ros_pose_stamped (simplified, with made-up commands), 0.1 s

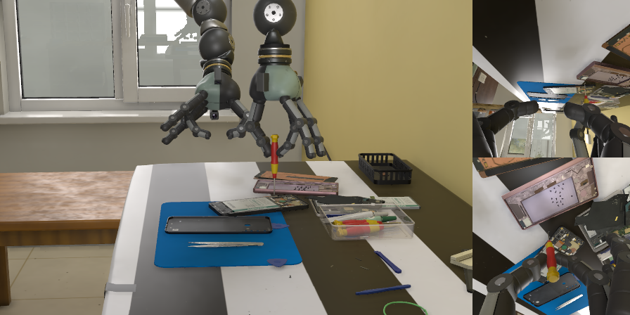R 445 149 793, 0 -14 -99, 86 -51 7, 6, tips 0 -13 144, 23 78 145, 0 11 145, -23 78 145. L 348 270 788, 0 -71 -71, 100 0 0, 29, tips 0 24 129, 23 -102 129, 0 -23 131, -23 -103 129. Base. Camera 321 -1054 1051, 4 97 -22, 100 -4 0
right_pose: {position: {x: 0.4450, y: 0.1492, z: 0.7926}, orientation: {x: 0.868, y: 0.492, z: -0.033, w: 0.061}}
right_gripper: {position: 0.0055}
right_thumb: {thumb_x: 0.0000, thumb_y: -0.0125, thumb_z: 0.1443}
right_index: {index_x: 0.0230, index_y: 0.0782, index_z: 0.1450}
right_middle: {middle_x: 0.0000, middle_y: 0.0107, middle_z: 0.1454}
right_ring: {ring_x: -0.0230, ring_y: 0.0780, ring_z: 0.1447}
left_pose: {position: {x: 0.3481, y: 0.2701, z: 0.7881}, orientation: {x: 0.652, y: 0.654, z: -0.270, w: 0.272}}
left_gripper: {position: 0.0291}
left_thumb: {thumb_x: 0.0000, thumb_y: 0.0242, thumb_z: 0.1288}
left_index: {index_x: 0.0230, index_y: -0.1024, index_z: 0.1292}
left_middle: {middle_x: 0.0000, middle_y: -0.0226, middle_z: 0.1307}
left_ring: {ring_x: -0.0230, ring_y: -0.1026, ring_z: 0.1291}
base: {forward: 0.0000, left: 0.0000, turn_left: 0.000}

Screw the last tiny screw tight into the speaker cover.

right_pose: {position: {x: 0.4452, y: 0.1499, z: 0.7967}, orientation: {x: 0.868, y: 0.492, z: -0.033, w: 0.061}}
right_gripper: {position: 0.0000}
right_thumb: {thumb_x: 0.0000, thumb_y: 0.0061, thumb_z: 0.1349}
right_index: {index_x: 0.0230, index_y: 0.0779, index_z: 0.1451}
right_middle: {middle_x: 0.0000, middle_y: -0.0183, middle_z: 0.1284}
right_ring: {ring_x: -0.0230, ring_y: 0.0783, ring_z: 0.1446}
left_pose: {position: {x: 0.3482, y: 0.2701, z: 0.7881}, orientation: {x: 0.652, y: 0.654, z: -0.270, w: 0.272}}
left_thumb: {thumb_x: 0.0000, thumb_y: 0.0241, thumb_z: 0.1288}
left_index: {index_x: 0.0230, index_y: -0.1016, index_z: 0.1300}
left_middle: {middle_x: 0.0000, middle_y: -0.0227, middle_z: 0.1307}
left_ring: {ring_x: -0.0230, ring_y: -0.1026, ring_z: 0.1292}
